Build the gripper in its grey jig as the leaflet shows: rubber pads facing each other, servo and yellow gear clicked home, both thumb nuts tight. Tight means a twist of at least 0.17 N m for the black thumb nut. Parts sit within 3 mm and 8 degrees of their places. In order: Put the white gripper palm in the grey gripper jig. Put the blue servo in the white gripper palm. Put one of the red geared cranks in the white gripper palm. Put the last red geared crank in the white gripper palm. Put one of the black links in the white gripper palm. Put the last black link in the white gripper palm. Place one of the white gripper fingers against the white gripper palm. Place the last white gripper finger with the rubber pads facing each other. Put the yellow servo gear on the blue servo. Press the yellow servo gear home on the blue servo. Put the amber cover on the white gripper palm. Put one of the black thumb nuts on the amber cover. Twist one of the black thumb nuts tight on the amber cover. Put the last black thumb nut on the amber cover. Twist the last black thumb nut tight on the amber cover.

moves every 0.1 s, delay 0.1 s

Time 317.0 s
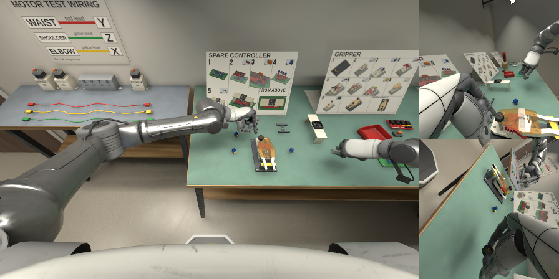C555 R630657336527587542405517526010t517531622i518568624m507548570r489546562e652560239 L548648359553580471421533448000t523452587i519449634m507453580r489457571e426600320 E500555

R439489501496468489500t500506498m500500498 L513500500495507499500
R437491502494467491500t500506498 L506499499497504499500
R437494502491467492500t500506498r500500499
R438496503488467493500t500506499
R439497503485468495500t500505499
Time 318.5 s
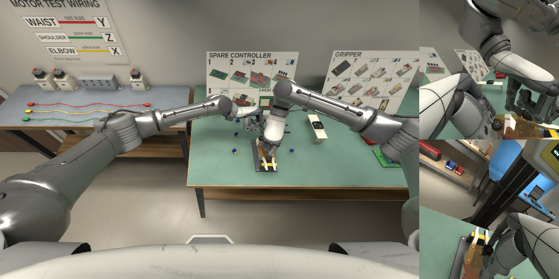C556 R558654339499600499465499406010t517532622i518568624m507548568r489546560e619588301 L553648359551577462418531453000t523452587i519449634m507453580r489457571e434601320 E500555

Rt499502499m500499503r500499503
R498499499t499503499m500499504
Rt500503499r500499503
hold
hold
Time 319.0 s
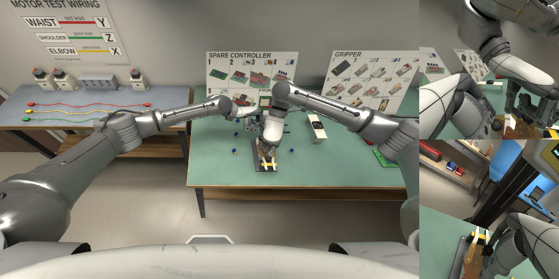C556 R558654339499600499466498406010t516531622i518568624m507547572r489545564e618588301 L553648359551577462418531453000t523452587i519449634m507453580r489457571e434601320 E500555

Rt499503499m500500502r500499501
R500499499 L499498498
hold
L499498498
Rt499503499
Rt499503499
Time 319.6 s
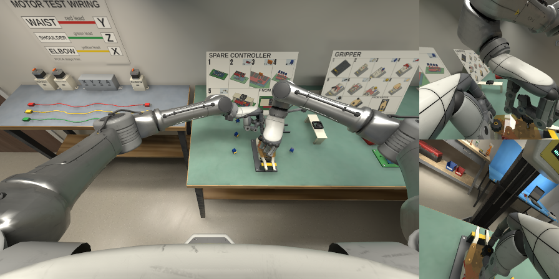C556 R558654340499600499466498406010t516531622i518568624m507547574r489544565e618588301 L553648359551577462418531453000t523452587i519449634m507453580r489457571e434601320 E500555

Rt499503499
R499500498500501500500t499503500 L500501498
Rt499503500 L501505497500500501500
R499501498500501500500t499503499 L502508496
R499501499t499504499 L502509496
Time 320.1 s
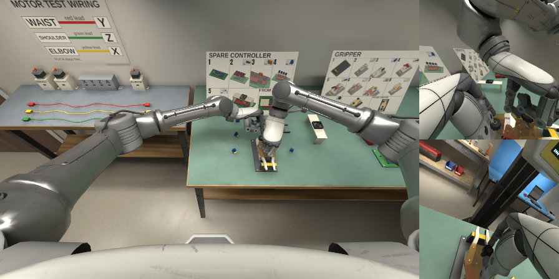C556 R558654339499600498465498406011t516531622i518568624m507547574r489544565e618588301 L554650359551577462417531453000t523452587i519449634m507453580r489457571e434601320 E500555

R498502499t499504499 L502509496
R498503499t499503499 L501507497
R499503499t499503499 L500506498
R500501500t499503499 L498504499
R499500500t499503499 L498505499
